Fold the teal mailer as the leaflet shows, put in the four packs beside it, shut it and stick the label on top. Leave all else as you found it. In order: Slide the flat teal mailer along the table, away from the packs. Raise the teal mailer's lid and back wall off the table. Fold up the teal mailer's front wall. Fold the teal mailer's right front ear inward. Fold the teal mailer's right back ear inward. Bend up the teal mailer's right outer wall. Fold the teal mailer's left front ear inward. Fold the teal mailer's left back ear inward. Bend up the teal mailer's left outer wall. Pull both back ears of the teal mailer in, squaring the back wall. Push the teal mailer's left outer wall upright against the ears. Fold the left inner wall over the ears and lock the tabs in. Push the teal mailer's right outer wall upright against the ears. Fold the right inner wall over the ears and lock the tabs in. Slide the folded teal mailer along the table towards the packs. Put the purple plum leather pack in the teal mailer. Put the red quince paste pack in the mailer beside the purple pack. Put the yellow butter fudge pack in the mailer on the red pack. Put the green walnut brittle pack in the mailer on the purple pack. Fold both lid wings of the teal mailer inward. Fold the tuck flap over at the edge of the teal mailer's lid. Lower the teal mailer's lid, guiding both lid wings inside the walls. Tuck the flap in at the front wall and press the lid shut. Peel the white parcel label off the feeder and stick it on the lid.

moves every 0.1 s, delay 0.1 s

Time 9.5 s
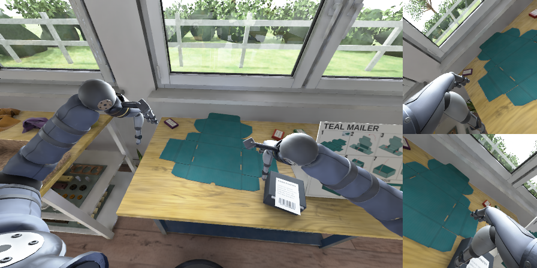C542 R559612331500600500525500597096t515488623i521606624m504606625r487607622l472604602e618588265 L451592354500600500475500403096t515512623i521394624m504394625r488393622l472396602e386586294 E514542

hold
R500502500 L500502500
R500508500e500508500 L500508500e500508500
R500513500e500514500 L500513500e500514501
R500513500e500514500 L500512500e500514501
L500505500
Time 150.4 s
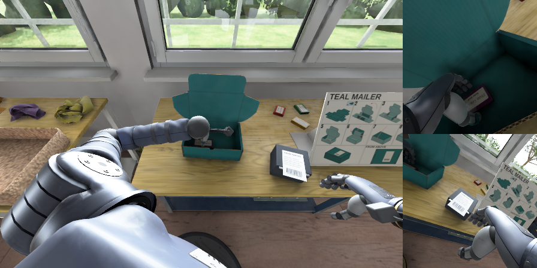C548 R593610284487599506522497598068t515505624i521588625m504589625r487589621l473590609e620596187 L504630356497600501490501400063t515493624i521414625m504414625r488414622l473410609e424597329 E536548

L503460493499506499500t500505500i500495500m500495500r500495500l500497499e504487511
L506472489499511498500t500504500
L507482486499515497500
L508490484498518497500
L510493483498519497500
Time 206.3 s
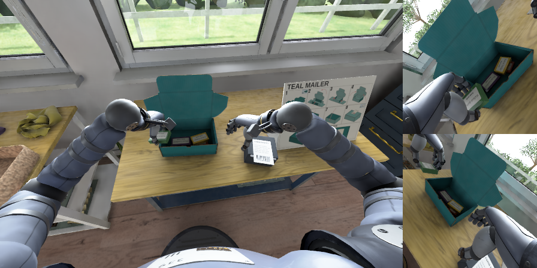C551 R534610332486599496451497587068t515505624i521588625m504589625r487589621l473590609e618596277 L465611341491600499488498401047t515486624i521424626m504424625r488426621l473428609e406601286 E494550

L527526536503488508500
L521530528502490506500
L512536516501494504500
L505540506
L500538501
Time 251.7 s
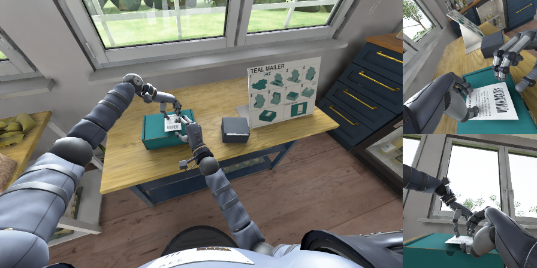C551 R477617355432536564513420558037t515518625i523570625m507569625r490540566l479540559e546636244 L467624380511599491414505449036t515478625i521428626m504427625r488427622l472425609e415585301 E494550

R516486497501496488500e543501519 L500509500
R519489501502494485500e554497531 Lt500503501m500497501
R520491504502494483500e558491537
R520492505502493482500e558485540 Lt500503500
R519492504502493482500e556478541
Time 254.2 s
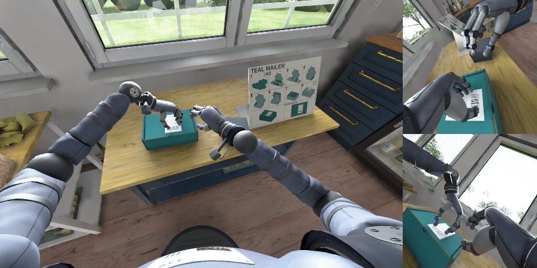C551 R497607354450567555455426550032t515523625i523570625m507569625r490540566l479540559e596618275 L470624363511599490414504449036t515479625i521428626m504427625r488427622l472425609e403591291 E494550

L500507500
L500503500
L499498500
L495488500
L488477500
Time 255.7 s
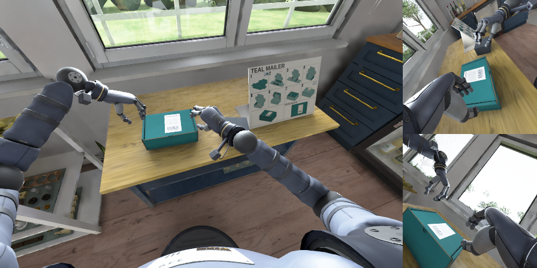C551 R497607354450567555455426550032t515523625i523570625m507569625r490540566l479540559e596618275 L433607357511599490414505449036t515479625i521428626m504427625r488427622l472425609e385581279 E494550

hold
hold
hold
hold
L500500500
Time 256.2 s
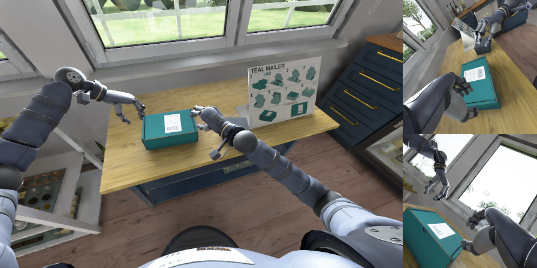C551 R497607354450567555455426550032t515523625i523570625m507569625r490540566l479540559e596618275 L433607357511599490414504449036t515479625i521428626m504427625r488427622l472425609e385581279 E494550

hold
hold
hold
hold
hold
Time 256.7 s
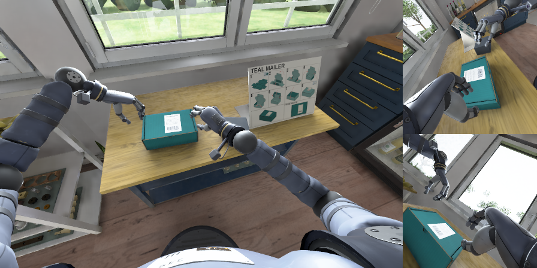C551 R497607354450567555455426550032t515523625i523570625m507569625r490540566l479540559e596618275 L433607357511599490414504449036t515479625i521428626m504427625r488427622l472425609e385581279 E494550

done
